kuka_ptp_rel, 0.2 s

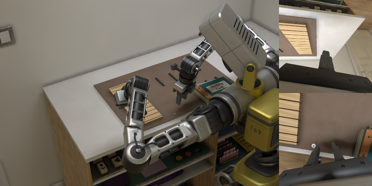R joints 111 10 -105 110 -86 75 89, 368 24 66, 21 0 -98, 16 -99 4, 38. L joints 58 85 -35 132 77 -82 27, 410 330 169, 60 0 -80, 25 95 19, 0. Torso joints 313. Base. Camera -652 1076 1172, 63 -50 -59, -65 -76 -5

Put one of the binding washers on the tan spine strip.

R: PTP_REL {A1 -3.34, A2 -4.79, A3 0.67, A4 -6.19, A5 0.79, A6 -1.19, A7 -6.38}
L: PTP_REL {A1 0.04, A2 -0.06, A3 0.02, A4 0.04, A5 -0.02, A6 -0.10, A7 0.05}
